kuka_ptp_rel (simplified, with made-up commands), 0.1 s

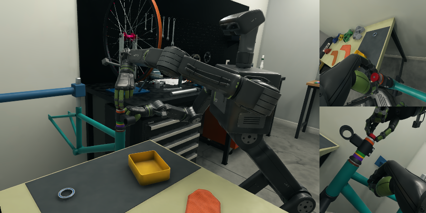R joints 13 31 -28 117 -164 29 -160, 526 -94 18, 63 36 -69, 61 33 72, 0, tips 14 42 123, 21 51 126, 4 50 125, -12 51 122, -28 53 109. L joints 109 -12 -108 49 95 -116 140, 525 -5 146, 1 0 -100, -5 -100 0, 19, tips 14 -28 124, 24 -62 126, 6 -62 125, -10 -43 56, -22 -41 51. Torso joints 350. Base. Camera 414 896 414, -6 -96 -28, -100 4 6

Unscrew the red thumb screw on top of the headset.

R: PTP_REL {A1 -0.07, A2 -0.01, A3 0.01, A4 -0.01, A5 -0.05, A6 -0.07, A7 -0.01}
L: PTP_REL {A1 0.19, A2 1.60, A3 1.19, A4 3.92, A5 -2.05, A6 1.17, A7 -1.84}
L: GRIP(22.6)
L: SET_thumb({thumb_x -0.2, thumb_y 2.9, thumb_z 0.1})
L: SET_index({index_x 0.2, index_y -2.6, index_z 0.1})
L: SET_middle({middle_x 0.0, middle_y -2.6, middle_z 0.1})
